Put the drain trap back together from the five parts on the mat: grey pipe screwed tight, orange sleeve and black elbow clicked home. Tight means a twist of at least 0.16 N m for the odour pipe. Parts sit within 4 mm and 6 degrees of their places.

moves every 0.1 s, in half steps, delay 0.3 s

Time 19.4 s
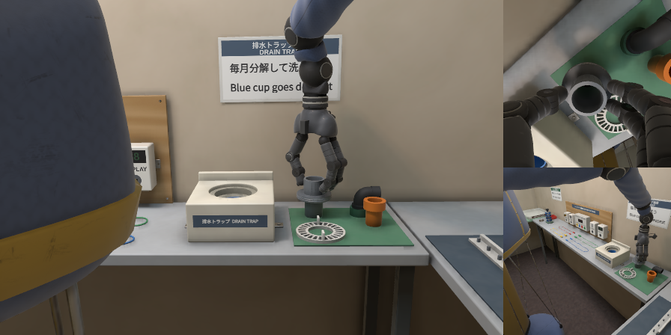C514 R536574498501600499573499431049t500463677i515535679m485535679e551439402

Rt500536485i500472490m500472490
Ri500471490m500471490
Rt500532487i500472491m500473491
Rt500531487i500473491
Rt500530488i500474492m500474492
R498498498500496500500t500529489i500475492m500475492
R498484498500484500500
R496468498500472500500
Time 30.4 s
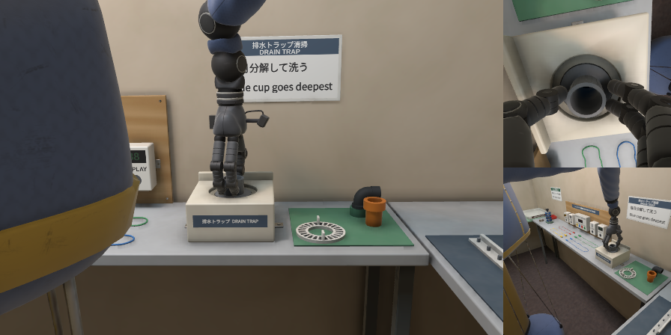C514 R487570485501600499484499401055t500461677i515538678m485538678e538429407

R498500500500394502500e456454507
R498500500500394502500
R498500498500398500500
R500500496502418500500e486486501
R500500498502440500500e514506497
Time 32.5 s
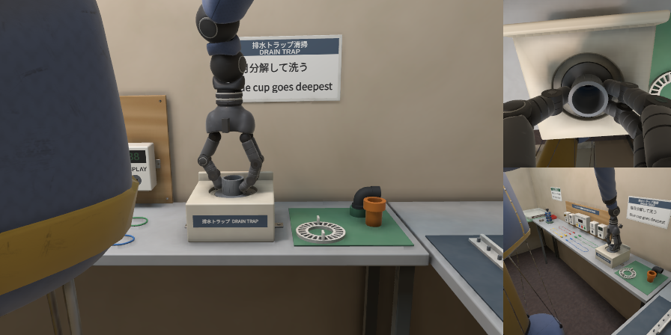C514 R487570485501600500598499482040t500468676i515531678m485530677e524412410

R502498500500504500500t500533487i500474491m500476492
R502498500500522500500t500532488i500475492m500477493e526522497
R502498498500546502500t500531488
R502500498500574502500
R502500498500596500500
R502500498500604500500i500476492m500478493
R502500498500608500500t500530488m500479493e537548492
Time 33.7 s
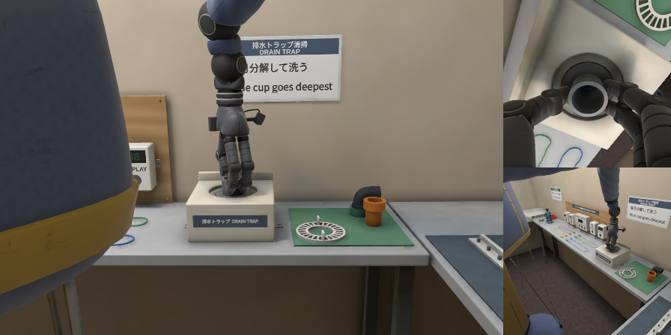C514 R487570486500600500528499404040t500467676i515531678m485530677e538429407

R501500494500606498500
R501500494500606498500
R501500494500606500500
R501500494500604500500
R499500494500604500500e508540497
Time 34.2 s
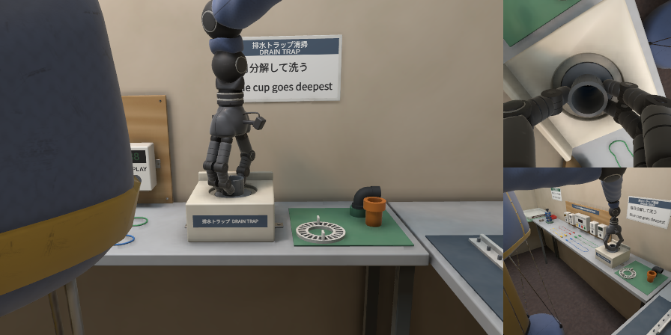C514 R487570486501600500436500423040t500467676i515530678m485530677e545442406

R499500494500600500500
R499500494500600500500
R499500494500602500500
R497500494498602500500e502534496
R497500494498600500500
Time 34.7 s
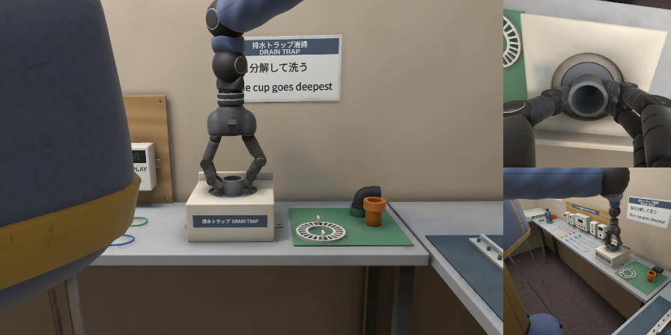C514 R487570486501600500400501508040t500468676i515531678m485530677e549453403

R497500494500600500500
R498500496500592500500e500504500
R498500496500578500500e493464509
R496500498500562500500e489450513
R496500498500546500500e493458507
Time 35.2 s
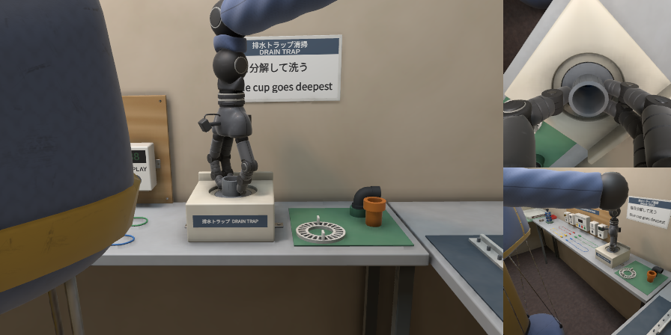C514 R487570485500600500448500586040t500468676i515531678m485530678e550464402

R498500498500534500500e493468507
R498500500500524500500e494476503
R498500498500512500500
hold
R498500500500502500500
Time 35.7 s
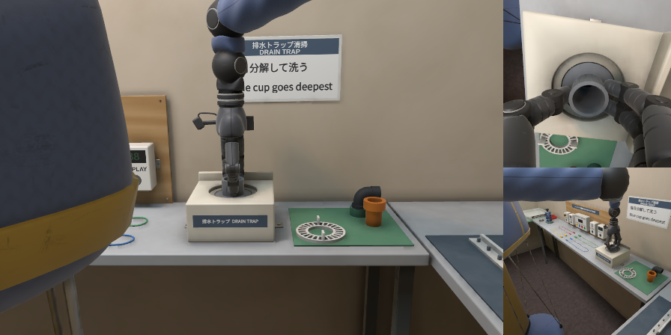C514 R487570485501600500499500600040t500468676i515531678m485530677e549454403

hold
Rt500528490
Rt500514496i500488497m500489497
Rt500499500i500500501m500500501
Rt500498500i500502500m500502500
Rt500498500i500503500m500503500
Rt500497500i500504500m500504500
Rt500496500i500505500m500505500
Rt500496500
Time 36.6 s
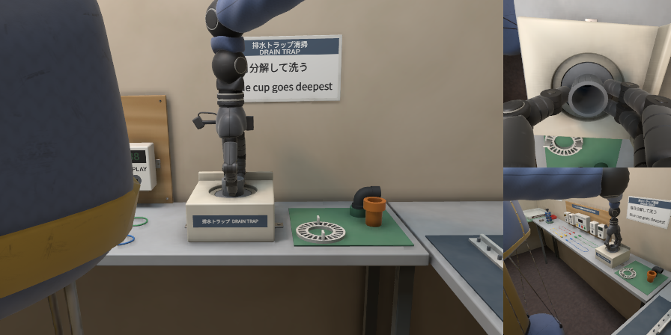C514 R487570485501600500504500600044t500466676i515532678m485532678e548453404

Rm500503500
Ri500501500
Rt500499500m500501500
R498492498t500491500i500509500m500509500e496482504
R498478498500498500500t500483500i500517500m500518500e494452505
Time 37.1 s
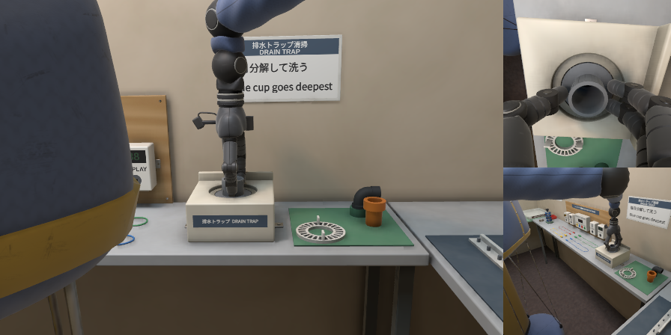C514 R487570485501600500504500600054t500461676i515538678m485537678e548453404

R498464498500496500500t500476500i500524500m500525500e494444503
R498456498500496500500t500475500i500526500m500526500e496444500
R508462495t500482500e502446496
R525470491500496500500e509450491
R544486483e528472481
R564498477500496500500e545488471
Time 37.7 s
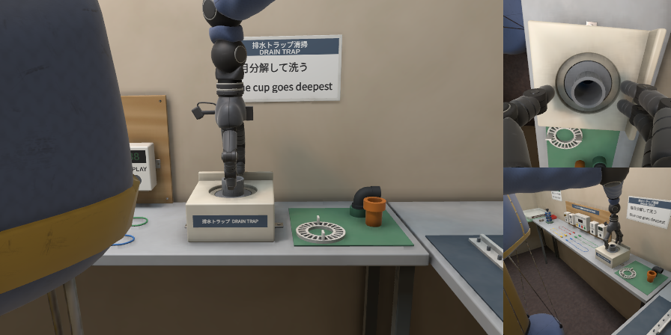C514 R487564485501600500502500600100t500438677i515560679m485561678e548442404

R576510474e553500466
R583518471498496500500e556502462
R585524469e554508462
R583528469500496500500e554510460
R581534471e548510463
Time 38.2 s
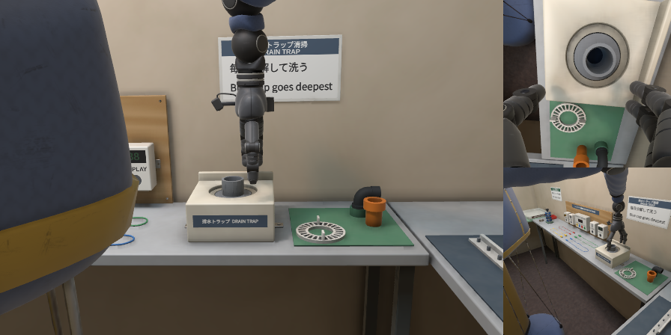C514 R500560481501600500499500600119t500428677i515570678m485570678e557435398

R579536471500496500500
R572538476
R560538479500498498500e537536470
R543536485500496498500e526534479
R527532489e511522491
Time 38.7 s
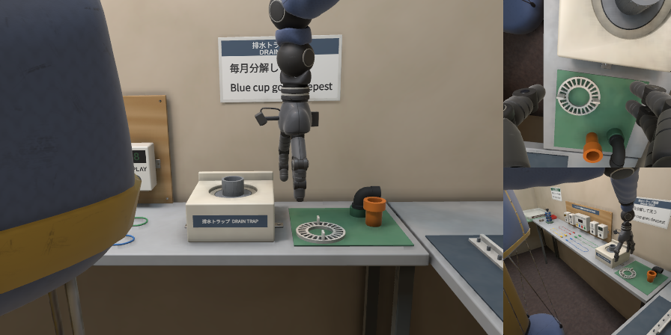C514 R523568473500600500496500600119t500428677i515570678m485570678e571437387

R510520495
hold
hold
hold
hold
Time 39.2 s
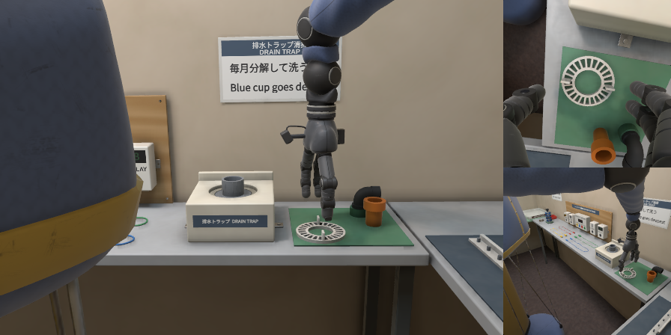C514 R534577469501600500493501600119t500428677i515570678m485570678e576443382

hold
R496518500500498500500
R494534503
R494548503
R496550502
R498542498
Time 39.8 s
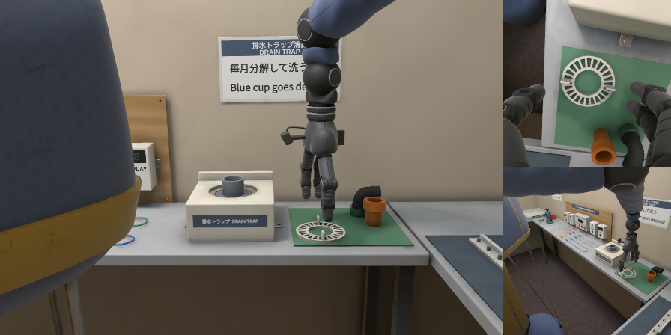C514 R534578469501600500493500600120t500428677i515570678m485570678e576444382

R498526498
R498514498
R496510498e495502507
R498506500
hold
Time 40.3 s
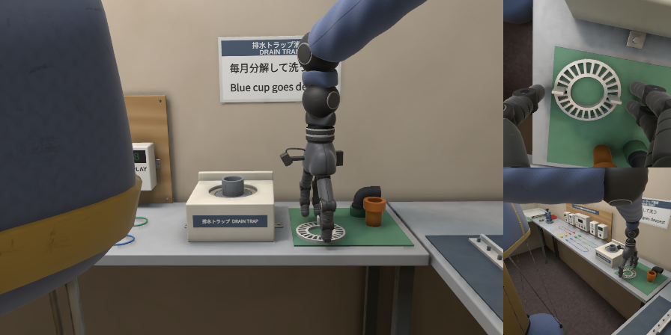C514 R534588469501600499493501600120t500428677i515570678m485570678e575452384

hold
Rt500507500i500497500m500496500
Rt500515500i500489500m500488500
Rt500513500
Ri500489500m500488500
Rt500500501i500497500m500494500
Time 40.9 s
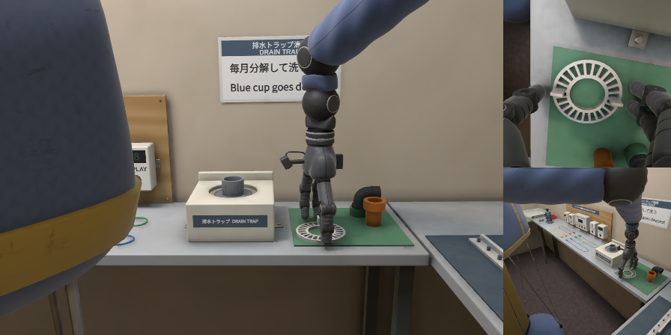C514 R534590469501600500493500600118t500429677i515570678m485570678e574452384

Rt500519500i500485500m500481500
Rt500538495i500473498m500468498
Rt500544492i500469496m500463496
Rt500546490i500467494m500456493
Rt500547489i500465493m500455493
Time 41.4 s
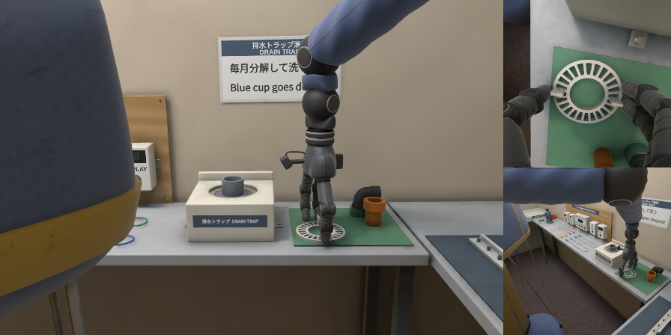C514 R534590469501600500493500600098t500438677i515557678m485561678e574452384

Ri500466493
Rt500544491i500467494m500457494
Rt500542491i500469494m500458494
Rt500541492i500470495m500459495
Rt500540493m500460495
R496496498t500539493i500471495
R496490498i500472495m500461495
R498480500500496500500
R498472500500488500500
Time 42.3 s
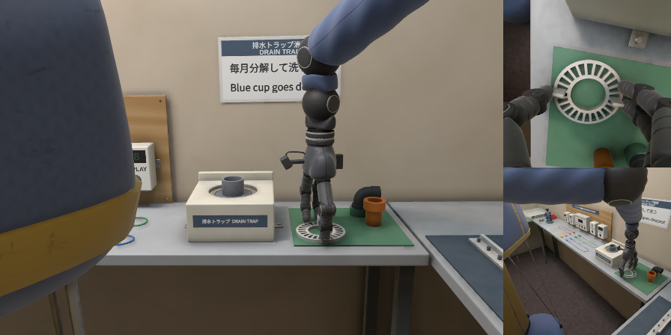C514 R534590469501600500493500600093t500441676i515553679m485562678e574452384

R496464502500478500500t500538494
R492458503500470500500
R484454502500466500500i500473496m500462496
R478448504500464500500e483448512
R473448509500464500500
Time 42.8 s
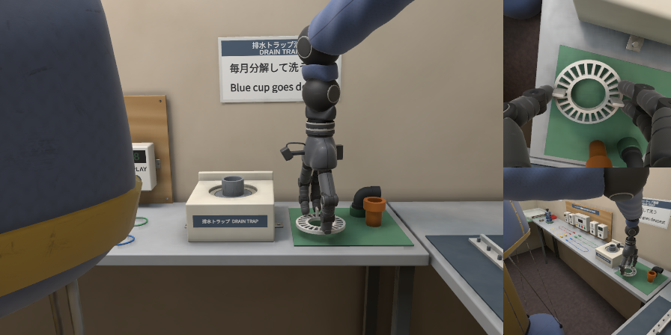C514 R534584469500600500484500599093t500441676i515553679m485562678e575448383

R465446512500464500500
R461452510498464498500
R453460511498464498500
R447464516500464500500
R445470516500464500500
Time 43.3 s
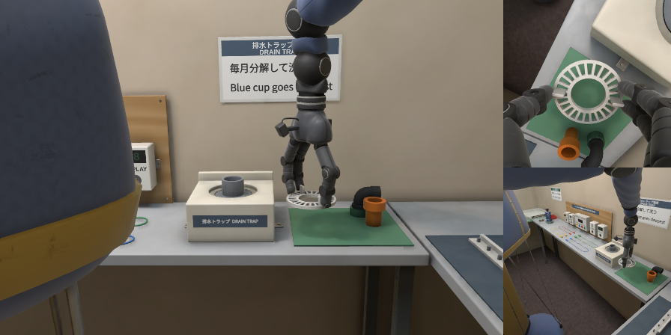C514 R528570471500600500452500588093t500441676i515553679m485562678e572434385

R441474516500464500500e457470529
R442478518500466500500e455472529
R438482519500466500500e455478529
R439488517500464500500
R439490517500464500500
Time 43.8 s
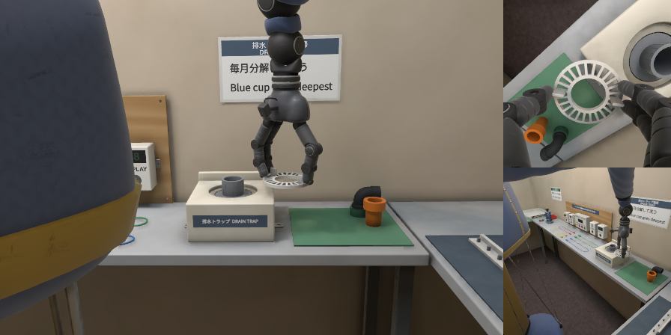C514 R515561475501600500426501567093t500441676i515553679m485562678e563425392

R439494517500464500500
R441496516500464500500
R447500516500464500500
R455502513500466500500e456486521
R461506510500464500500
